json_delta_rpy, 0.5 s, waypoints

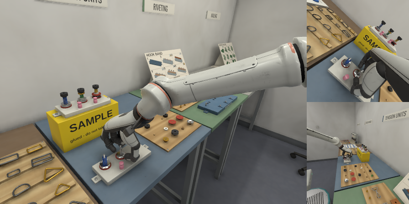R 654 -15 12, 0 -1 -100, 99 -12 0, 24, tips 24 34 155, 24 98 157, 9 61 104, -14 57 92, -31 56 84. Camera 369 363 441, 37 -83 -42, -90 -43 5

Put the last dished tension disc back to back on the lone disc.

{"arm": {"position": {"x": -0.6, "y": -2.3, "z": 29.6}, "rotation": {"roll": 0.6, "pitch": -0.2, "yaw": -0.2}, "thumb": {"thumb_x": -0.5, "thumb_y": -0.3, "thumb_z": 0.0}, "index": {"index_x": -0.2, "index_y": -0.2, "index_z": -0.1}, "middle": {"middle_x": -0.8, "middle_y": 0.8, "middle_z": 1.1}, "ring": {"ring_x": 0.2, "ring_y": 0.0, "ring_z": 1.1}, "little": {"little_x": 0.7, "little_y": 0.1, "little_z": 0.8}}}
